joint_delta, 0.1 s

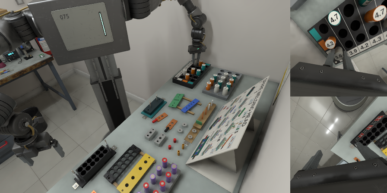R joints 82 39 -102 107 -76 -10 158, 472 -266 143, 0 0 -100, 0 100 0, 110. L joints 84 133 -140 94 -36 1 -139, -95 666 63, 0 0 -100, -14 -99 0, 25. Torso joints 851. Base. Camera 927 92 713, -76 12 -64, 25 96 -12

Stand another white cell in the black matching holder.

L508498491494503499499475 B500500500
